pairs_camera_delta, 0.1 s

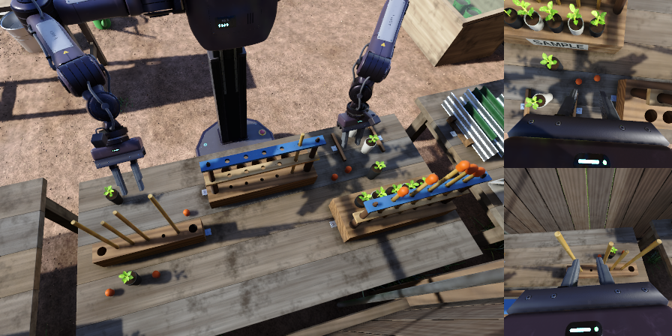R -307 51 732, 20 93 30, -96 26 -15, 31. L 357 -91 1029, 8 74 67, -96 23 -13, 41. Base. Camera 1780, 1 -47 -88

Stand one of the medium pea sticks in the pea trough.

R: position x=-35 y=+21 z=-9 rotation rx=+0.1 ry=+0.9 rz=+1.6 | L: position x=+0 y=+0 z=+0 rotation rx=+0.0 ry=-0.1 rz=+0.0 | base forward=+0 left=+0 turn_left=+0.0
